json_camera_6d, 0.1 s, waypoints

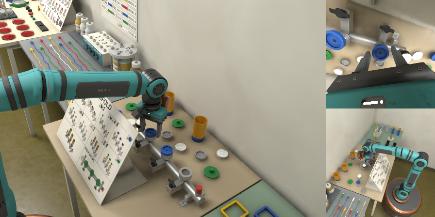R -49 90 1195, -6 80 60, -90 -31 31, 58. Base. Camera 901, 5 -79 -61
{"arm": {"position": [-0.049, 0.090, 1.195], "rotation": [-0.435, 0.522, -0.734, -0.899, -0.305, 0.315], "gripper": 0.058}, "base": [0.000, 0.000, 0.000]}

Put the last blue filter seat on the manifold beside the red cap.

{"arm": {"position": [-0.049, 0.081, 1.190], "rotation": [-0.432, 0.524, -0.734, -0.900, -0.301, 0.314], "gripper": 0.058}, "base": [0.000, 0.000, 0.001]}
